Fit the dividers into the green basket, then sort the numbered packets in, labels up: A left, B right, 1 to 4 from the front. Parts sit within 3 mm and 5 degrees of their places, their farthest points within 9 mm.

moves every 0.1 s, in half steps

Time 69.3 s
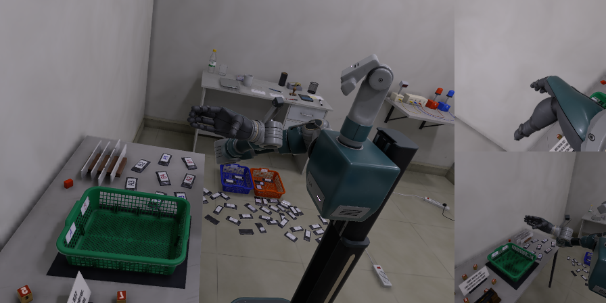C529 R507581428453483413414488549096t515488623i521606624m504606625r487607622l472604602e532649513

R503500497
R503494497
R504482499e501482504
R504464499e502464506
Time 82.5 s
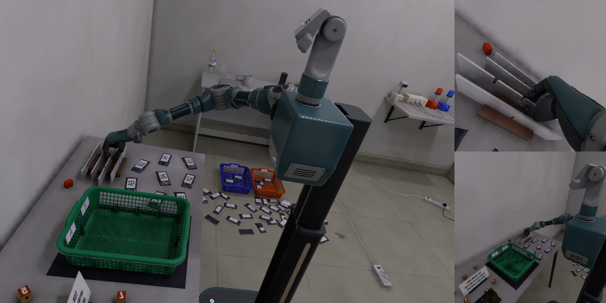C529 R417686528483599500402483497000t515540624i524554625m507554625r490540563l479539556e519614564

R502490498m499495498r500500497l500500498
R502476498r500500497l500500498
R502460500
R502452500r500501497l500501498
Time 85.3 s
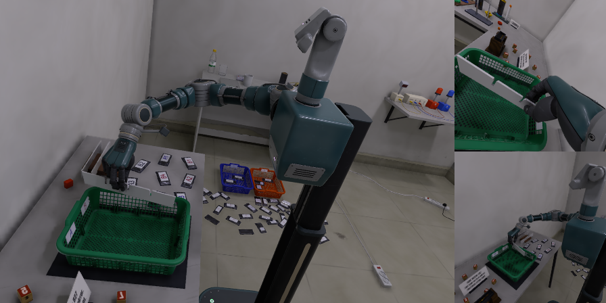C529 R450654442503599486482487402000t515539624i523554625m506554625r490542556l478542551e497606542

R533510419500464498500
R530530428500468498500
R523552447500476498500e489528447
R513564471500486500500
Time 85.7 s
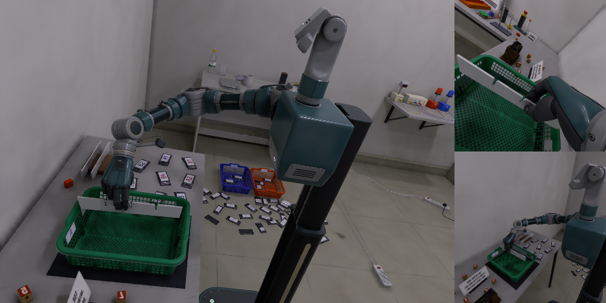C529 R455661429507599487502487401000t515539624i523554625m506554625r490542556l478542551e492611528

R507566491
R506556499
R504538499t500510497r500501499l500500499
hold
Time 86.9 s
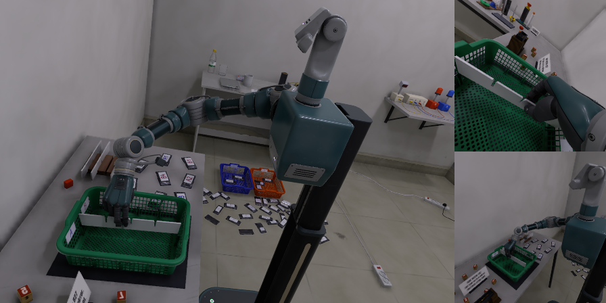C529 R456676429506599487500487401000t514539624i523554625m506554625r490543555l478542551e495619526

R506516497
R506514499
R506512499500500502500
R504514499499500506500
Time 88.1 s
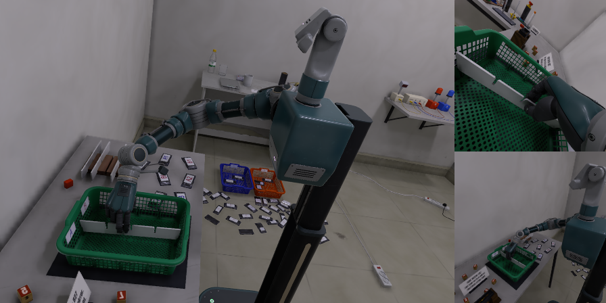C529 R457682429500599484501484401000t514540624i524553625m506554625r490543556l478542551e497623528

R504524497
R504526497
R504524497
R504520497
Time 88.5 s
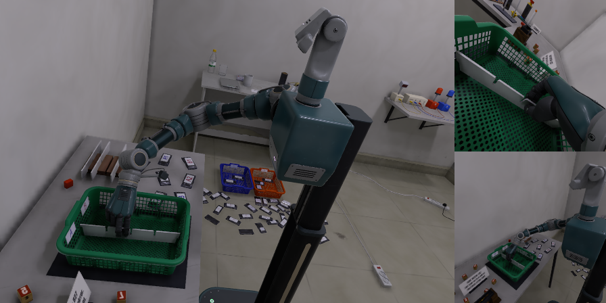C529 R457686429499599483501483401000t514540624i524553625m505554625r490543556l478542551e498625527

R504518497500500498500
R502516498
R502514498
hold
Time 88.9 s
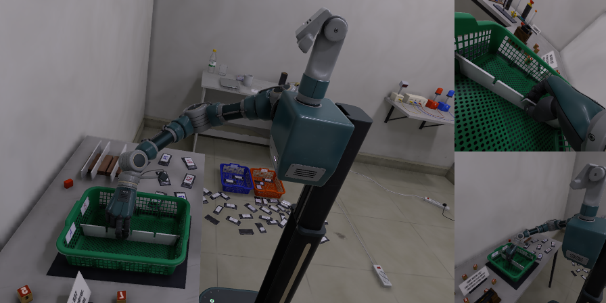C529 R457687429499598483501483402000t514540624i524553625m505554625r490543556l478542551e498626526

hold
R504506499t501510497i499496499m500496498
R504500499t500501500i500500501m500499500
Rt500499500i500501500m500501500
Rt500499500i500501500m500502500
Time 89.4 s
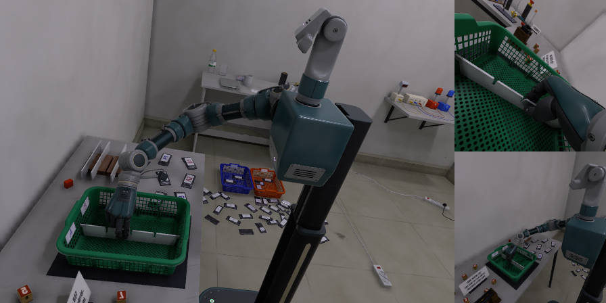C529 R457687429500599483501483401001t514538624i524554626m505554625r490543556l478542551e498626527

Rt500498499i500502499
R502496500t500498500i500503500m500503500
R502474498t501495500i500505500m500505500r500499504l500499502
R502448498i500505500l501497503
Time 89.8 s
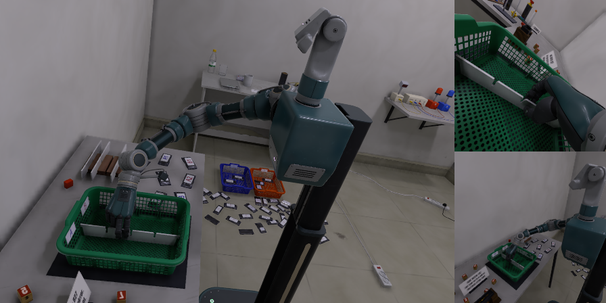C529 R457686429500599483501483401008t514535624i524557625m505558625r490542557l478541552e498625527

R502418500m501503500r500497504l500498505e485456517
R499400504500502500500r500499505l500499503e482444523
R494398523500512500500r500499505l500500502
R488414547500522500500r500500504l501500502
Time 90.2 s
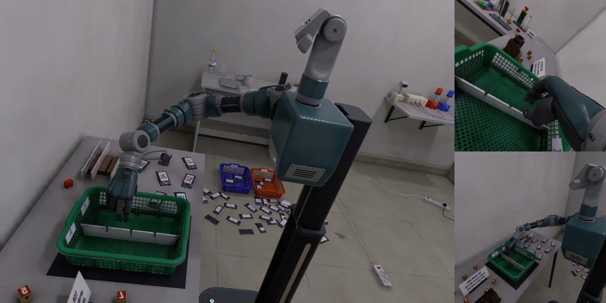C529 R456667431499599483498483401014t515532624i524561625m506561625r490540563l478539556e495615533

R481444568498532502500
R479474579498536502500r500500502l500500502
R478494583498538502500r500500501l500500502
R476498583498540502500e539484564
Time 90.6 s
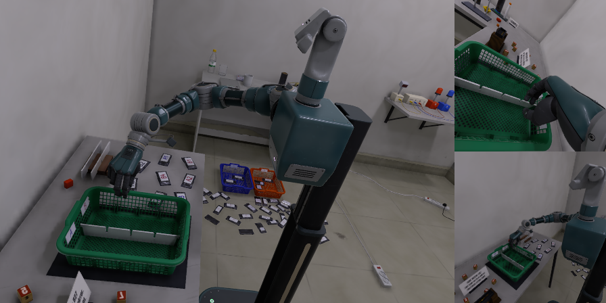C529 R451660447493598483475482405014t515532624i524561625m506561625r490540566l478539559e501609547

R476500583498540502500e541484560
R476500583496538503500e544490555
R476500583496538503500e545492551
R476500583498540502500
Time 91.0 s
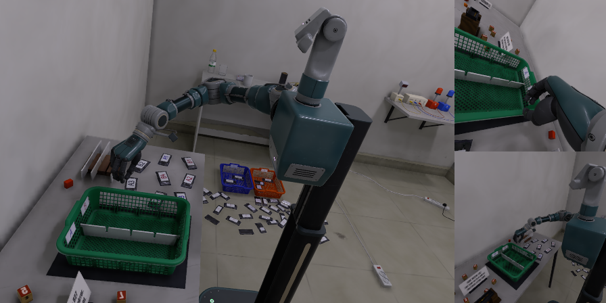C529 R446660465487598483450479416014t515532624i524561625m506561625r490540566l478539559e510607559

R476500583498540502500
R476500583498538502500
R476500583498538502500
R475498581498540502500
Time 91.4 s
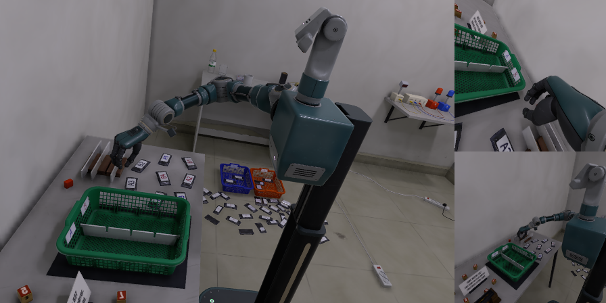C529 R440660483482597486429477433014t515532624i524561625m506561625r490540566l478539559e519607567

R476500583498540502500
R476498583498540502500
R476498583498540502500
R475500581498538502500e525498516
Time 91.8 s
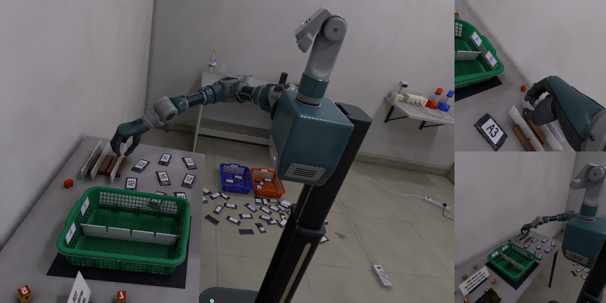C529 R435660500477597490414475456014t515532624i524561625m506561625r490540566l478539559e526607572

R473500582498538502500e523498514
R474500584498540502500e518498511
R475510581498540502500
R477526577499536504500
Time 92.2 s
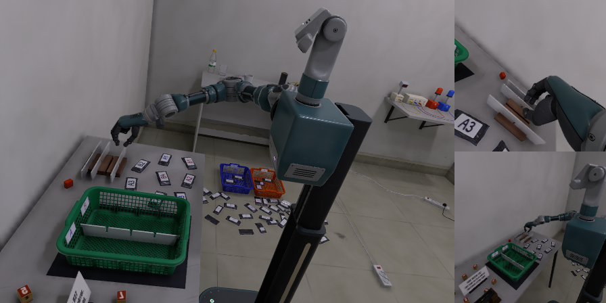C529 R429660518474596495405474482014t515532624i524561625m506561625r490540566l478539559e530607574

R482552560500528502500
R488572539500518502500
R496570515
R502554502500504502500
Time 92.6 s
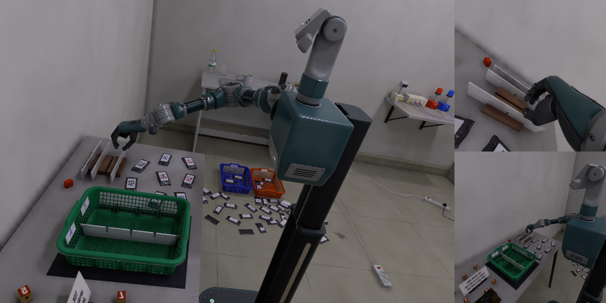C529 R426673528473596498404473496014t515532624i524561625m506561625r490540566l478539559e531613572

R504528497
hold
hold
hold
R502506500
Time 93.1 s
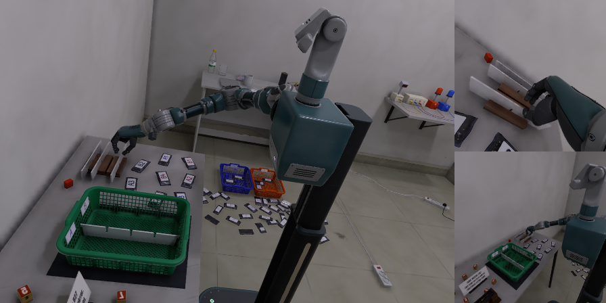C529 R426677528472596499404472497014t515532624i524561625m506561625r490540566l478539559e531615571

R502512500502500498500
R502518500
R502520500
R504522499
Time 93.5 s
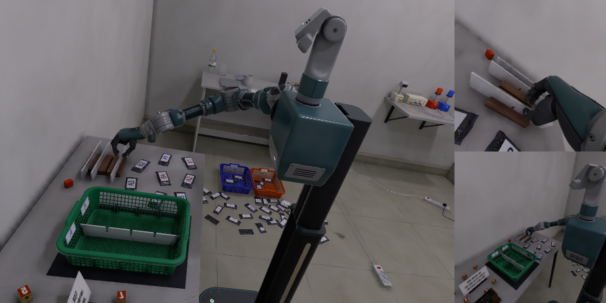C529 R426681528473596499404473497014t515532624i524561625m506561625r490540566l478539559e531617571

R504522497
R504520497
R502520498
hold
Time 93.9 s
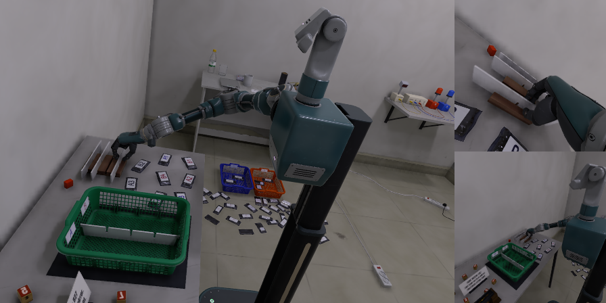C529 R426685528473596500404473497014t515532624i524561625m506561625r490540566l478539559e531619569

hold
R504498497
hold
Rt500502500i500498500m500498500
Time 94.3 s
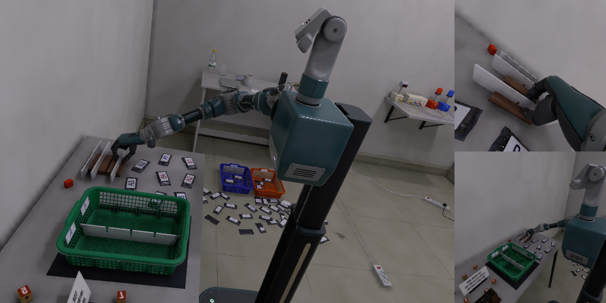C529 R426686528473596499404473497014t515532624i524561625m506561625r490540566l478539559e531620569

Rt500504500i500496500m500496500
Rm500496500
Rt500504500i500496500m500496500
Rt500504500i500496500m500496500
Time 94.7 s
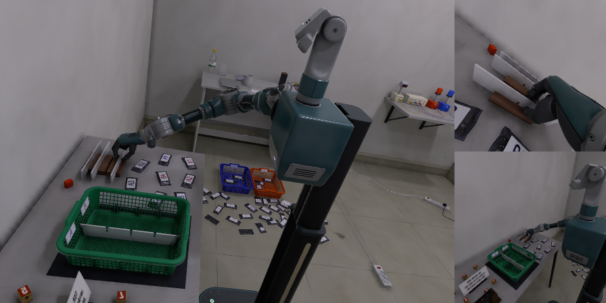C529 R426686528473596500404473497006t515536624i524557625m506557625r490540566l478539559e531620569

Ri500496500m500496500
Ri500495500m500495500
Ri500499499m500499499
Rt501507498i499498499m499498499r500500498l501500499
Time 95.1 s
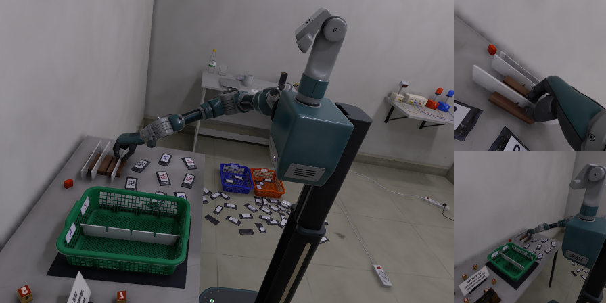C529 R426686528473596499404473497001t515537625i524553626m507553626r490540566l478539559e531620569

Rt501512496i499497498m499497498r500500497l501500497
hold
Rt501511496i499494498m500495497r500500497l501500497
Rm500494497r500500497
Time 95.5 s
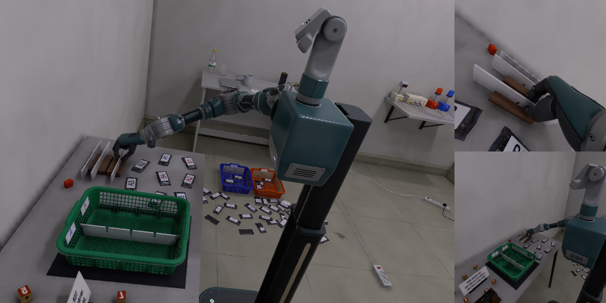C529 R426686528473596500404473497000t515539624i524554625m506554625r490540563l479539556e531620569

Rl500500498
Rr500500497l500500498
hold
R502496498i498495498m500495498r500501497l500501498e496492501
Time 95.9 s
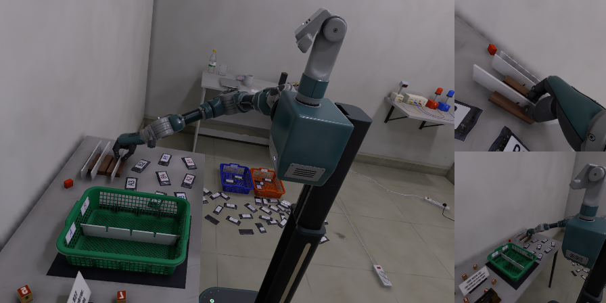C529 R426686528473596499404473497000t515539624i524553625m506554625r490540559l479539554e531620569

R502484498
R500468498
R502456500r499501499l500501499
R502446500
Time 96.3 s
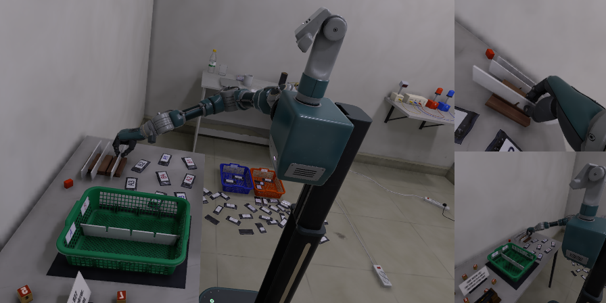C529 R426680528473596499404473497000t515539624i523554625m507554625r490541557l478541552e531616571

R502426498
R501406492r500501499l500501499
R506398475
R510404452500500498500
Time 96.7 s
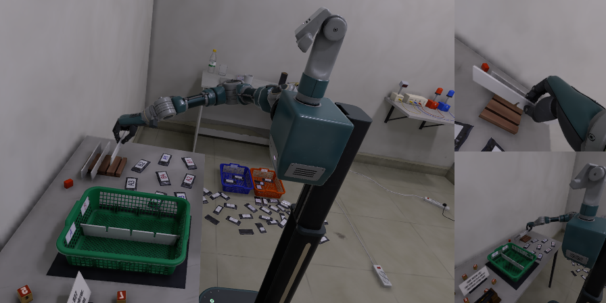C529 R427661525473596499404473497000t515539624i523554625m507554625r490542556l478542551e531610573

R515428422499500496500e472486491
R520456401499500496500e459500477
R522482391497500496500
R523492388497500496500
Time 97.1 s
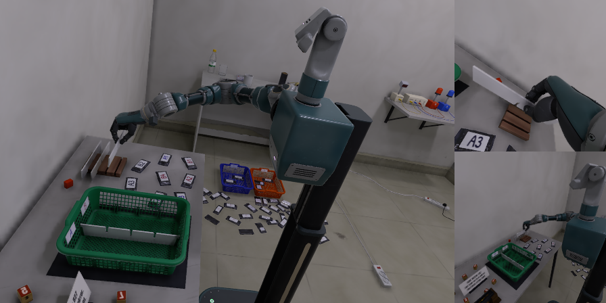C529 R430653505476597498403476497000t515539624i523554625m507554625r490542556l478542551e524609569

R523498388497500494500
R523498386e446526446
R523498386499498496500e445522440
R523498386499498494500e446522434
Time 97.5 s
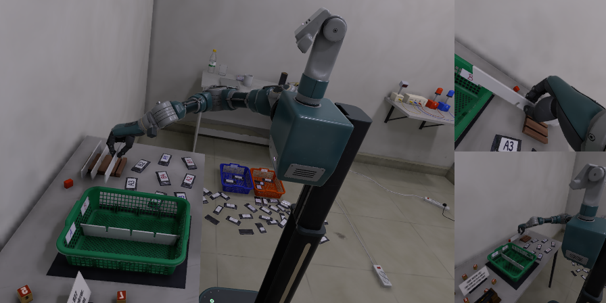C529 R435653482479598497402479497000t515539624i523554625m507554625r490542556l478542551e513615558

R523498388497500494500e449524428
R523500388497500496500e450522423
R523498388497500496500e454520419
R523496388499500496500e456518412
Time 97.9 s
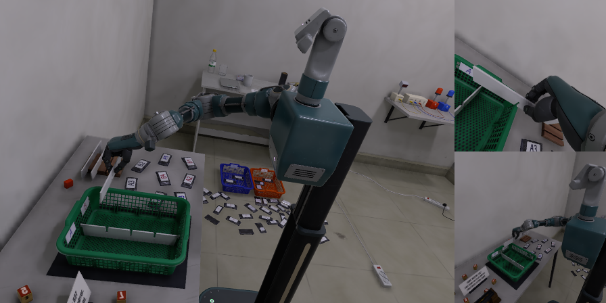C529 R439654463483598495402482497000t515539624i523554625m507554625r490542556l478542551e503620543

R525498386499500496500e460514409
R524502390497500496500e468514408
R520518403497500496500e480518418
R517540422e493524434
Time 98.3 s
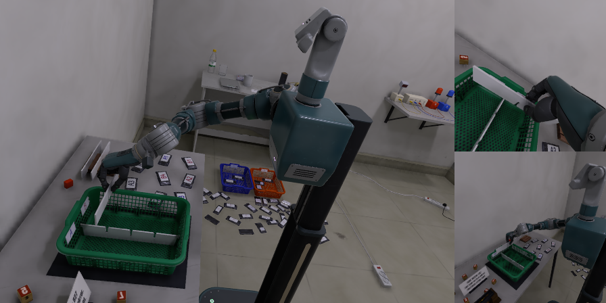C529 R443656439486599494401486497000t515539624i523554625m507554625r490542556l478542551e496623524

R512560453500498498500e503528461
R507568481e512530486
R503562495e514526498
R504548499
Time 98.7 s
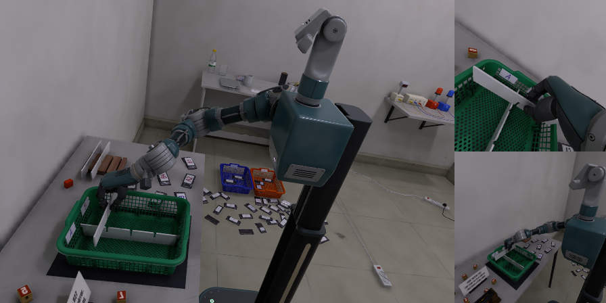C529 R444669435487599494401487496000t515539624i523554625m507554625r490542556l478542551e498629519

R504526497
hold
hold
hold
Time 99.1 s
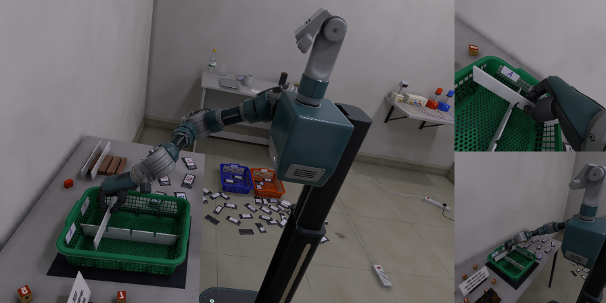C529 R444671434487599494401487497000t515539624i523554625m507554625r490542556l478542551e499630519

R502508502498502500500
R502516502498502502500
R504522501
R504520499
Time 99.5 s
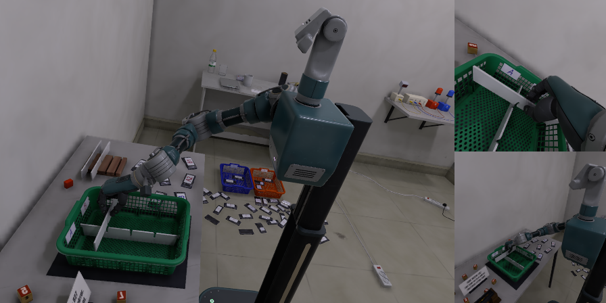C529 R444675435486599493401486498000t515539624i523554625m507554625r490542556l478542551e500632519

R502520500
R502518498
R503516495504500501500
R503514493508500501500
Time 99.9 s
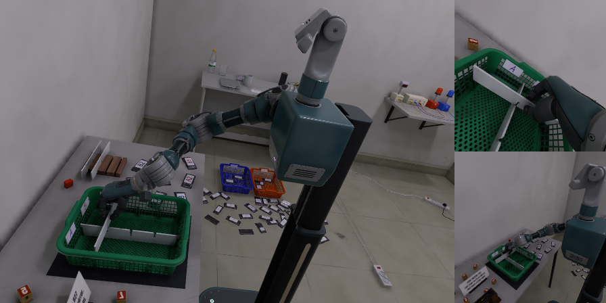C529 R444679435486599495401485497000t515539624i523553625m507554625r490542556l478542551e501633519

R503512493510500500500
R501512494510500500500
R501510496506500501500i500496499m499494497r500501499
hold
